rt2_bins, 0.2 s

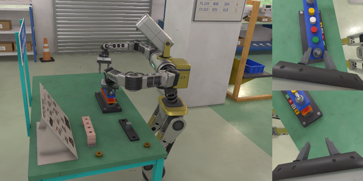R 427 -352 140, 6 36 -93, 99 -17 0, 52. L 390 12 126, -9 -49 -87, -99 16 1, 41. Base. Camera 505 1631 861, -16 -90 -40, -99 15 6

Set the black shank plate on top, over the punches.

0 128 128 128 128 128 128 135 128 128 135 128 128 128 161 128 128 128
